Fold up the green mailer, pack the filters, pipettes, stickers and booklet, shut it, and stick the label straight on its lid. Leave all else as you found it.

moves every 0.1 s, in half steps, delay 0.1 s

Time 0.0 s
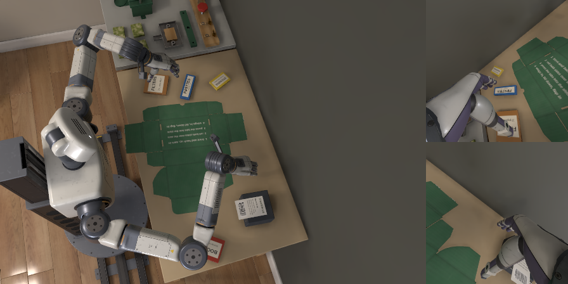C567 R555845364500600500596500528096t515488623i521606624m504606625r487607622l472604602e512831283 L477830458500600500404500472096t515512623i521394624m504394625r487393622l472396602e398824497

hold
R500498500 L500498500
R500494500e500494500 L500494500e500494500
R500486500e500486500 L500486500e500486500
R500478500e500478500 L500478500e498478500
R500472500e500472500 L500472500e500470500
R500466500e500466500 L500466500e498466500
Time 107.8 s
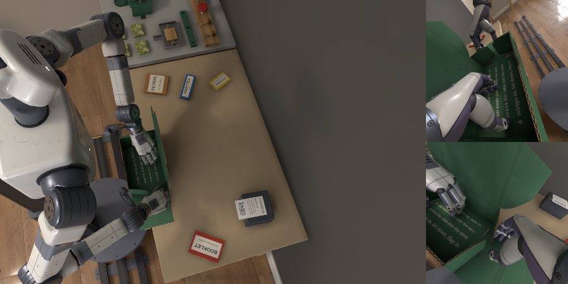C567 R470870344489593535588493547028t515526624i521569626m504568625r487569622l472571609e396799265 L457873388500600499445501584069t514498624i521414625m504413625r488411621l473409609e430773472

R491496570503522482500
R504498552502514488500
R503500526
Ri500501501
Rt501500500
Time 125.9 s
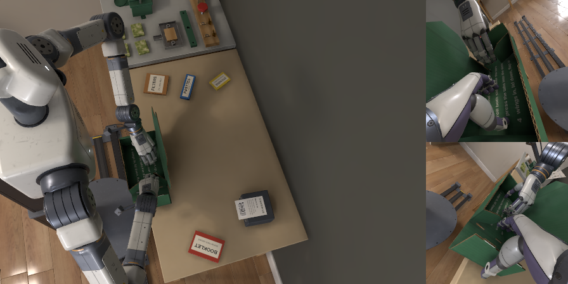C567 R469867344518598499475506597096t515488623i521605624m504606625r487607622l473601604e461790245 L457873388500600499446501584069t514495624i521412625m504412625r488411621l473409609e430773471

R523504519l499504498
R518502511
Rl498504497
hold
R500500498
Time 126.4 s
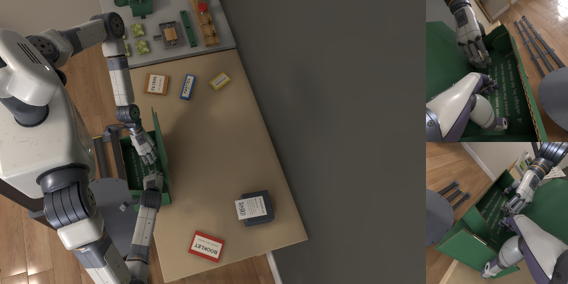C567 R473867347519598499475506597096t515488623i521605624m504606625r487607622l472604602e463792249 L457873388500600499446501584069t514495624i521412625m504412625r488411621l473409609e430773471

R487498484500500502500l498503498
R477494465500500504500
R492488448498500510500l498504498
R514486436495500514500
R528486433495500516500l499503498
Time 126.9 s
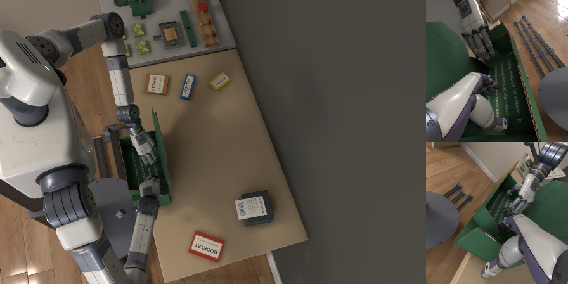C567 R470865339514599498475506597096t515488623i521605624m504606625r487607622l471605602e463787243 L457873388501600499446501584069t514495624i521412625m504412625r488411621l473409609e430773471

R522488435495500516500l501499500
R498492448496500512500l501498501
R469496467496500510500
R456500492498500508500
R458504512498500506500
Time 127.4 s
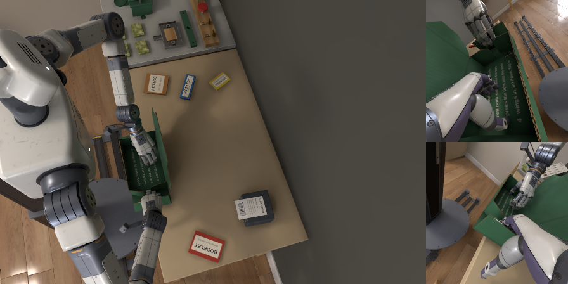C567 R468863325503600495474506596096t515488623i521605624m504606625r487607622l472602604e468774235 L457873388500600499446501584069t514495624i521412625m504412625r488411621l473409609e430773471

R469506537498500508500
R480508557496500508500
R484510563496498508500
R482506561498498506500m502500500
R476504545498500504500
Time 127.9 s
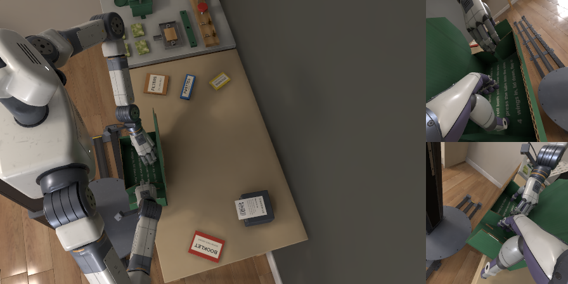C567 R462864337497600493474506596096t515488623i521605624m504606625r487607622l472602604e466783241 L457873388500600499446501584069t514495624i522412625m504412625r488411621l473409609e430773471

R471502533498500504500
R469500521
R474500513m499500500l499504498
R484500507l499503498
R494500504
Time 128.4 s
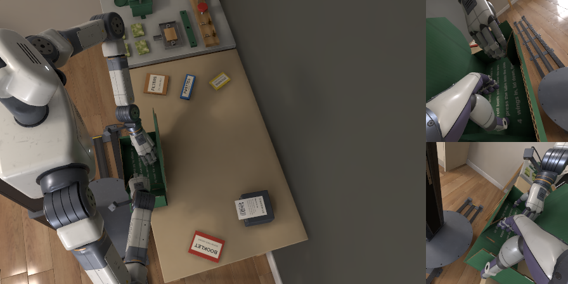C567 R455865343495600492474506596096t515488623i521605624m504606625r487607622l472603603e464790247 L457873388500600499446501584069t514495624i522412625m504412625r488411621l473409609e430773471

Ri501502499
R504500500l500499501
R520494493502500496500l501498501
R537482483502500494500i501501500l500499501
R535464473502500494500i500499500l500501500
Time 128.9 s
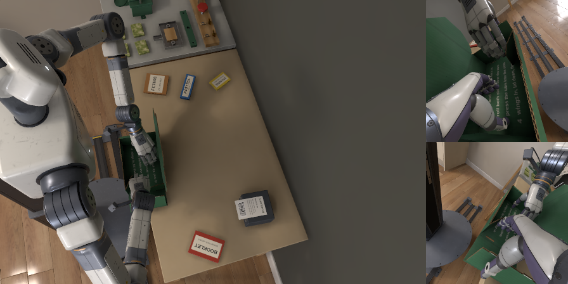C567 R457864342497600493474506596096t515488623i521606624m504606625r487607622l472603603e464789246 L457873388500600499446501584069t514495624i522412625m504412625r488411621l473409609e430773471

R525448465500500494500i500498500
R514442458500500494500i500498501
R506442452i500500501
R498450440500500498500i500501500
R492460436
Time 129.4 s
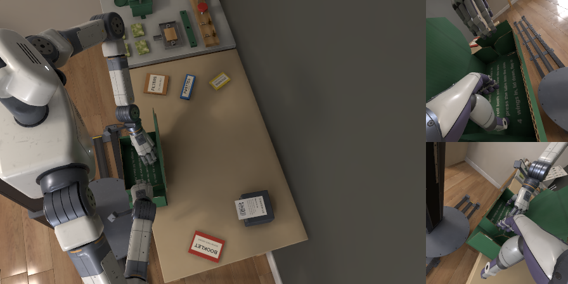C567 R461850331502600494474506596096t515488623i521605625m504606625r487607622l472603603e466776235 L457873388500600499446501584069t514495624i522412625m504412625r488411621l473409609e430773471

R494476456
hold
R502502500
R502502502
hold
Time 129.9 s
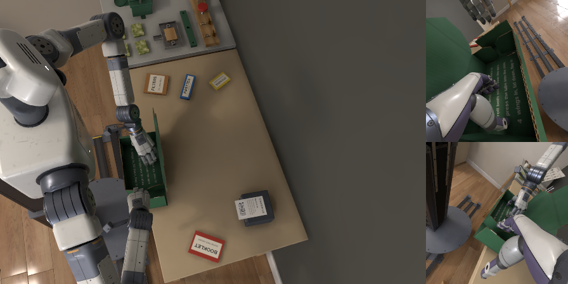C567 R459846323502600494474506596096t515488623i521601626m504606625r487607622l472603603e466764228 L457873388500600499446501584069t514495624i522412625m504412625r488411621l473409609e430773471

R496504496504508504500t500511501i500491500m500488500r500488500l500490505
R487510485510524512500
R477514477513538518500t500512500i500491499m500488500r500490499l500495502
R475516475515542521500t500505501i500501500m500499500r500495499l500498501
R475516475515542519500t500518500i500494500m500495500r500496500l500499500
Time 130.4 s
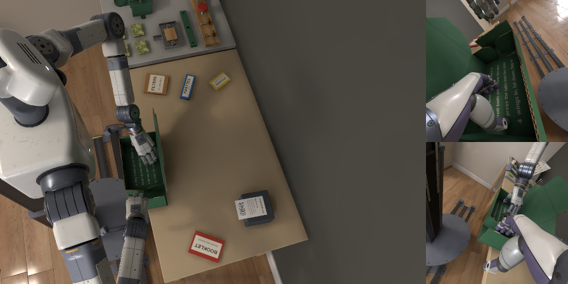C567 R455847320492600502493497600076t515501624i521591625m504593625r488594622l473593608e463760225 L457873388500600499446501584069t514496624i522412625m504412625r488411621l473409609e430773471

R475516477515542519500t500506500i500497500m500498500
R473516477515540519500t501514499i500492500m500495500
R473514479515540519500t500492500i500502500m500499500
R473516477515540521500
R473518475513540520500m500501500
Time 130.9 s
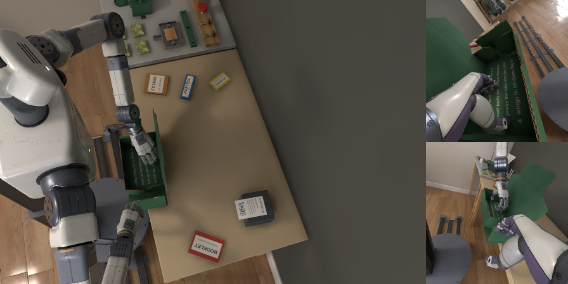C567 R448851315480596522531485594064t515510625i521588626m504589625r488591622l472592608e451755220 L457873388500600499446501584069t514496624i522412625m504412625r488411621l473409609e430773471

R477520477515540519500
R483522483515540519500
R490528492517540521500
R498534498517540523500
R502536504519540523500
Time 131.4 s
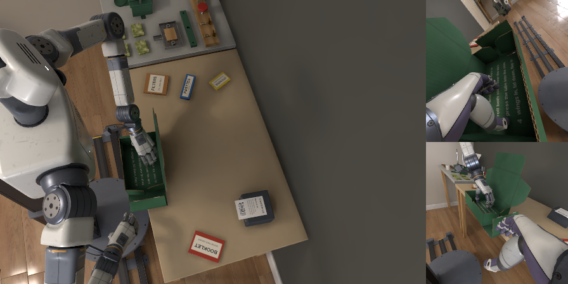C567 R443857311476586544566481573072t515503625i521590626m504590625r488591622l472592608e433757219 L457873388500600499446501584069t514495624i522412625m504412625r488411621l473409609e430773471

R504536506519538521500
R504536506519538521500
R504536506519540521500
R504540508519540521500
R504546508519536521500
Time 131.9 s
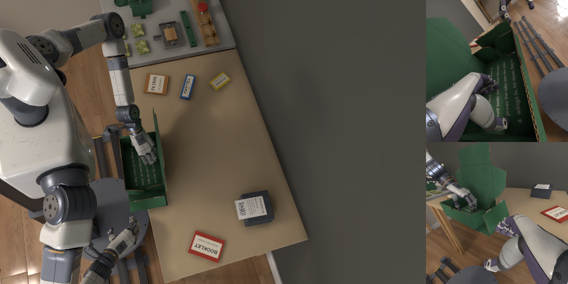C567 R443866313481571567590485541072t515503625i521590626m504590625r488591622l472592608e424768224 L457873388500600499446501584069t514496624i522412625m504412625r488411621l473409609e430773471

R508554512519528517500
R511568516518516511500
R515570525514506503500
R513560534510500498500
R506542544506498498500
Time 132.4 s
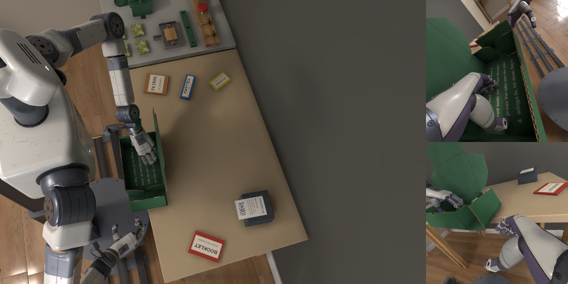C567 R446881317487557581597489523072t515503625i521590626m504590625r488591622l472592608e421784235 L457873388500600499446501584069t514496624i522412625m504412625r488411621l473409609e430773471

R500518552502500500500
R496494548
R499470530496500500500
R502458512494500498500
R504452508492500498500
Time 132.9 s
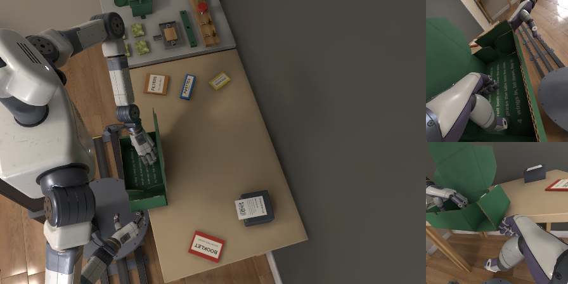C567 R446881327487557581596488524072t515503625i521590626m504590625r488591622l472592608e420791241 L457873388500600499446501584069t514495624i522412625m504412625r488411621l473409609e430773471

R504452512490502496500i500500499
R501454520488502494500
R501462522490502494500i501502499
R501478516494502496500
hold
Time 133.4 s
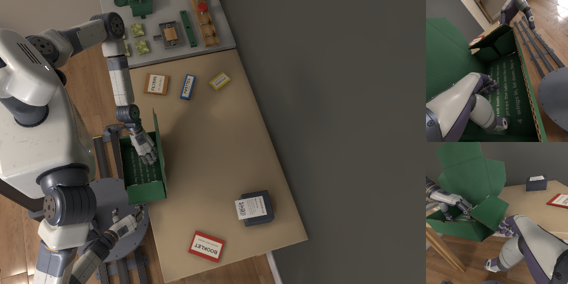C567 R446870331491564576596487523071t515503625i520589625m504590625r488591622l472592608e411783237 L457873388500600499446501584069t514495624i522412625m504412625r488411621l473409609e430773471

Ri502502500
Ri502502500
hold
R506494510498488490500
R509488520495472480500i501502501
R513488522495464474500
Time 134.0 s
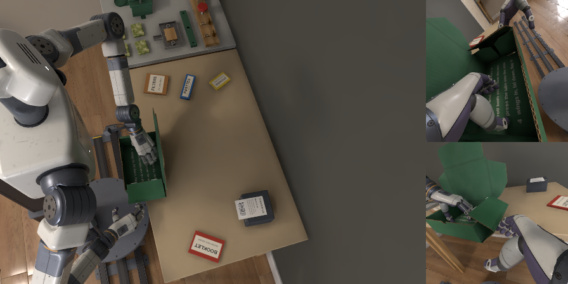C567 R446870331491565575595484525072t515503625i521590625m504590625r488591622l472592608e411783237 L457873388500600499446501584069t514495624i521412625m504412625r488411621l473409609e430773471

R515490521495462474500
R515492517495462472500i501503500
R517494517495462472500
R518494511495462472500i501504499
R520494505497464472500
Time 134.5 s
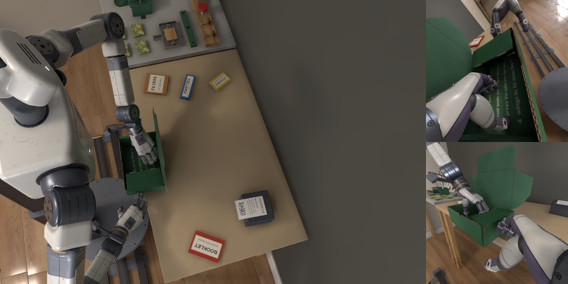C567 R449867336484572567575465556071t515503625i521589626m504590625r488591622l472592608e427784234 L457873388500600499446501584069t514496624i521412625m504412625r488411621l473409609e430773471

R520492499501464472500
R522492497501464472500
R522490497505464472500
R522486499511466472500
R522482499517468473500i500503500
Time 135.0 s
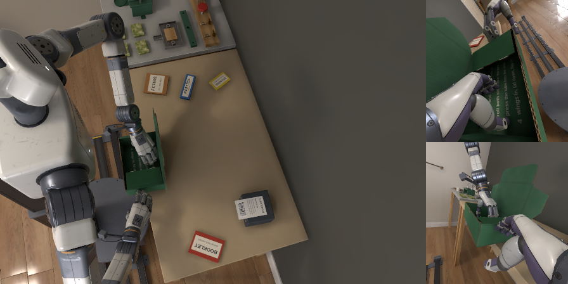C567 R454865335483577562542449575072t515503625i522591625m504590625r488591622l472592608e444782233 L457873388500600499446501584069t514496624i521412625m504412625r488411621l473409609e430773471

R522480497523470473500
R522482499525470475500i499501500
R522484501525470475500i499498500
R522490507525472475500i500497500
R518498511523472475500
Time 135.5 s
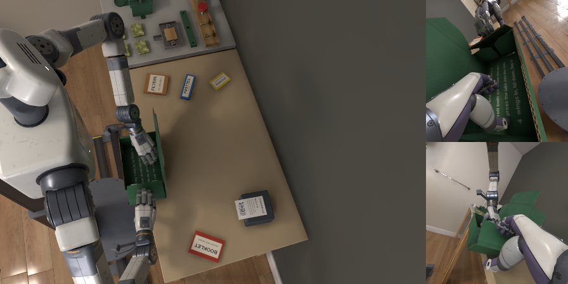C567 R460860334482568571505428570073t515503625i521593625m504590625r488591622l472592608e454783236 L457873388500600499446501584069t514496624i521412625m504412625r488411621l473409609e430773471

R509498528517478481500
R500496546508488490500i500499500
R492496554496496494500
R490500554484500495500
R490502552474500495500i500498500m500499500r500494500l500494502
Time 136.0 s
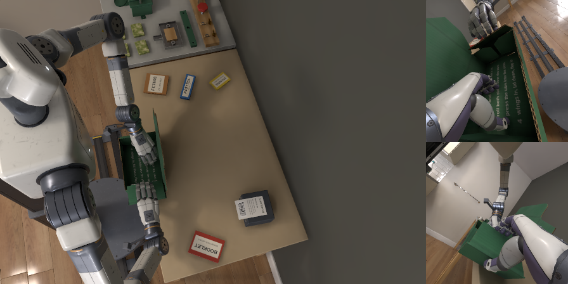C567 R461859342481563575484422560072t515503625i521590625m504590625r488591622l472592608e459788242 L457873388500600499446501584069t514496624i521412625m504412625r488411621l473409609e430773471

R490504550470500493500t500506500i500496500m500498500
R494510542470500491500t500510500i499495500m500497500
R495516532472500491500t500501500i500502500m500501500r500505500l501502500
R497514520482500495500
Rt500497500l500503499
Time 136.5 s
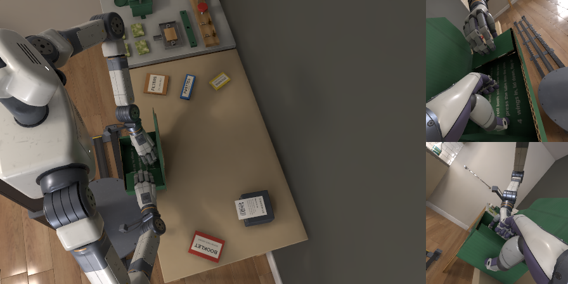C567 R459862352485580558479441578066t515506625i521587625m504588625r488586622l473588609e465787244 L457873388500600499446501584069t514496624i521412625m504412625r488411621l473409609e430773471

R502502504498500500500t500499500l499503499
Rt500501500
R502502502
Rt500503500
R502504504t500501500i500495500m500495500r500496500l500492501
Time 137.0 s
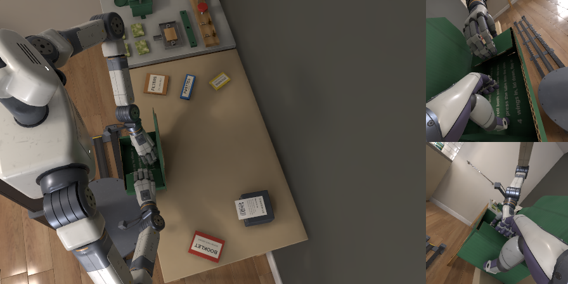C567 R458862353486583554479444580075t515500624i521590625m504590625r487591622l472592608e467787245 L457873388500600499446501584069t514496624i521412625m504412625r488411621l473409609e430773471

R502506508496500500500
R500506510492500498500i500495500m500495500r500495500l500493501
R500508508488500498500t500506501i500499500m500499500r500494500l500498500
R502510506486500497500t500512501i500498500
R502512504486500495500t500512501i500498500r500496500
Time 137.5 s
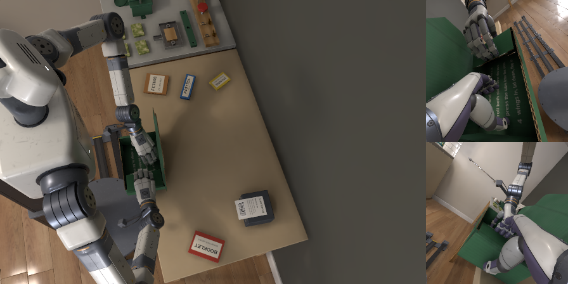C567 R458863354487585550478448583071t515500624i521586625m504586625r488585622l472584609e469786246 L457873388500600499446501584069t514496624i521412625m504412625r488411621l473409609e430773471

R502512504484500495500i500497500m500499500
R500512504482500495500t500508500m500498500
R502514506482500495500i500496500
R502514506482500495500
R502512504482500495500t500506500i500494500m500496500l500497500
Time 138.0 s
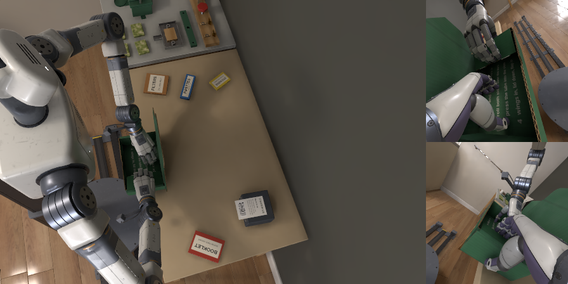C567 R458866354491592538476461589063t515506624i521585625m504585625r488582622l472583609e479783250 L457873388500600499446501584069t514496624i521412625m504412625r488411621l473409609e430773471

R502510500482500495500
R502512498484500497500t500506500i499494500m500496500r500499500l500496500
R504512498486500497500t500506500i499494500m500496500l500497500
R504510498486500497500t500506500i500494500m500496500l500497500
R504508498488500496500t500505500i500494500m500496500r500499500l500497500
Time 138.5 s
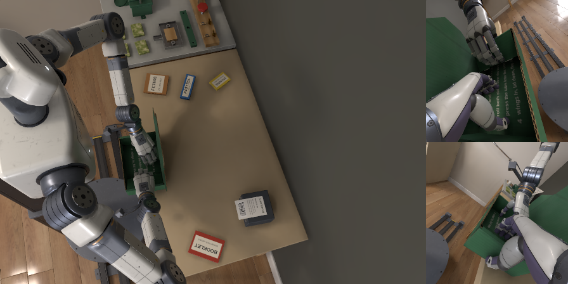C567 R458868353494597525475474593054t515512624i521581625m504581625r488581622l473579609e492778258 L457873388500600499446501584069t514495624i521412625m504412625r488411621l473409609e430773471

R504506498488500496500t500504500i500493500m500497500l500496500
R502506496488500498500t500506500m500496500l500496500
R504506494490500498500t500506499i500494499r500499500l500496500
R504506492490500498500t500505499i500494499m500496499l500496500
R504506490490500498500t500504499i500494499m500496499l500496500e521486525
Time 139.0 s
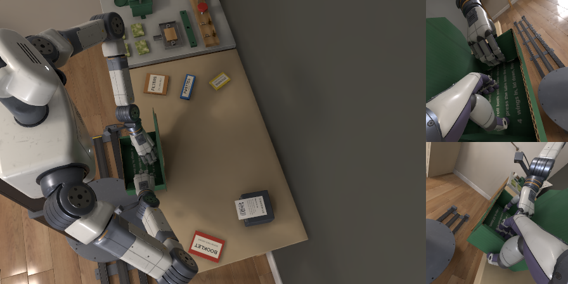C567 R459870352497599515475485596041t515520624i521576625m504576625r488580622l473574609e499774266 L457873388500600499446501584069t514495624i521412625m504412625r488411621l473409609e430773471

R504504490t500503500i500494500m500496500r500499500e517486519
R504502492494500500500l500498500e512490510
R504500492t500504500i500494500m500496500r500498500l500498500e508492504
Rt500506499i500492499m500495499l500497500e504494502
Rt500507499i500491498m500495499l500497500
